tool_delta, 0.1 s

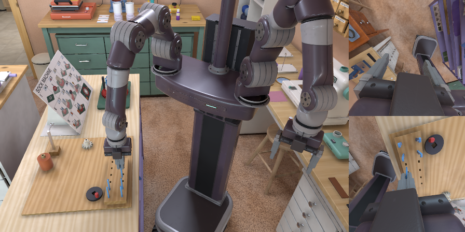R -186 799 704, 0 100 0, -100 0 -7, 4. L 360 585 543, 0 100 0, -85 0 53, 94. Base. Camera 1738, 2 62 79, 100 -3 0

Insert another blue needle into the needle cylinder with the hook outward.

R457506480500500521496 L500500500500500500500 B500500500
